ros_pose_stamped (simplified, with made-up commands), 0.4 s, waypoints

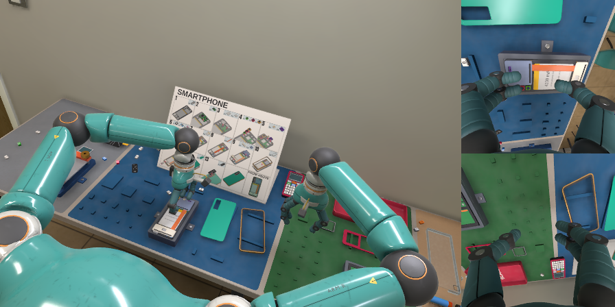R 498 -307 129, 1 2 -100, 11 99 2, 56, tips 0 -37 145, 12 36 147, -12 36 147. L 469 51 64, -12 1 -99, -99 1 12, 48, tips 0 33 130, 12 -32 131, -12 -32 131. Base. Camera -161 -262 881, 73 20 -65, 34 -94 9
right_pose: {position: {x: 0.4977, y: -0.3067, z: 0.1291}, orientation: {x: 0.054, y: 0.999, z: 0.009, w: 0.005}}
right_gripper: {position: 0.0557}
right_thumb: {thumb_x: 0.0000, thumb_y: -0.0371, thumb_z: 0.1452}
right_index: {index_x: 0.0115, index_y: 0.0357, index_z: 0.1467}
right_middle: {middle_x: -0.0115, middle_y: 0.0357, middle_z: 0.1467}
left_pose: {position: {x: 0.4686, y: 0.0514, z: 0.0636}, orientation: {x: 0.704, y: -0.708, z: -0.047, w: 0.040}}
left_gripper: {position: 0.0476}
left_thumb: {thumb_x: 0.0000, thumb_y: 0.0328, thumb_z: 0.1303}
left_index: {index_x: 0.0115, index_y: -0.0318, index_z: 0.1307}
left_middle: {middle_x: -0.0115, middle_y: -0.0320, middle_z: 0.1308}
base: {forward: 0.0000, left: 0.0000, turn_left: 0.000}

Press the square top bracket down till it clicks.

right_pose: {position: {x: 0.4977, y: -0.3066, z: 0.1285}, orientation: {x: 0.054, y: 0.999, z: 0.009, w: 0.005}}
right_gripper: {position: 0.0561}
right_thumb: {thumb_x: 0.0000, thumb_y: -0.0376, thumb_z: 0.1453}
right_index: {index_x: 0.0115, index_y: 0.0361, index_z: 0.1468}
right_middle: {middle_x: -0.0115, middle_y: 0.0360, middle_z: 0.1468}
left_pose: {position: {x: 0.5093, y: 0.0523, z: 0.0619}, orientation: {x: 0.704, y: -0.709, z: -0.028, w: 0.022}}
left_thumb: {thumb_x: 0.0000, thumb_y: 0.0328, thumb_z: 0.1287}
left_index: {index_x: 0.0115, index_y: -0.0321, index_z: 0.1312}
left_middle: {middle_x: -0.0115, middle_y: -0.0316, middle_z: 0.1308}
base: {forward: -0.0001, left: -0.0001, turn_left: 0.000}
